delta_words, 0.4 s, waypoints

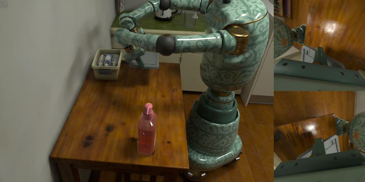R 54 719 1404, 54 84 -2, 84 -54 -7, 0. L 47 709 1156, 54 84 -6, -84 54 5, 0. Base. Camera 1618, 1 60 80, 100 -1 0

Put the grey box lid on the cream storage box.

R right 1 up 2 near 10 tipnear 1 L right 2 up 1 away 7 tipaway 1 B500501500
